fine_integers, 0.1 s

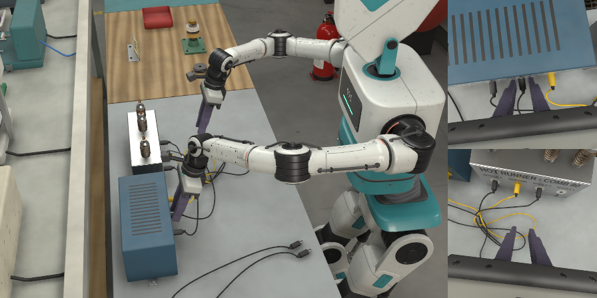R 560 -246 924, 28 3 -96, 10 -99 0, 29. L 653 86 859, 34 3 -94, 10 -99 1, 29. Base. Camera 590 1292 2052, -5 -78 -62, -100 8 -1
55955,-24643,92402,-30899,-1607,-4435,2920,65340,8637,85909,-30813,-1613,-5402,2940,0,0,0

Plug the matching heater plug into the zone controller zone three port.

53051,-19493,91829,-31202,-1639,-2927,2920,65334,8673,85851,-30803,-1615,-5429,2940,26,-5,-2
